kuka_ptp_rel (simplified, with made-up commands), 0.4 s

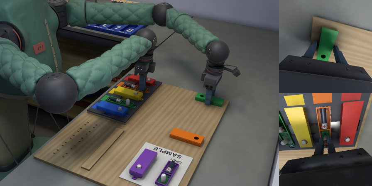R joints 98 36 -92 118 -83 90 -100, 643 -42 867, -1 0 -100, -3 100 0, 13. L joints 94 20 -91 74 93 -91 -132, 921 4 847, 0 1 -100, -12 -99 -1, 55. Torso joints 470. Camera 1012 -1268 1579, -26 83 -50, 95 32 4

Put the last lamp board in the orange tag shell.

R: PTP_REL {A1 -0.05, A2 -0.04, A3 0.01, A4 -0.12, A5 0.01, A6 0.00, A7 -0.09}
R: GRIP(22.7)
L: PTP_REL {A1 -0.14, A2 0.10, A3 0.19, A4 0.10, A5 0.03, A6 0.29, A7 0.01}
L: GRIP(26.5)
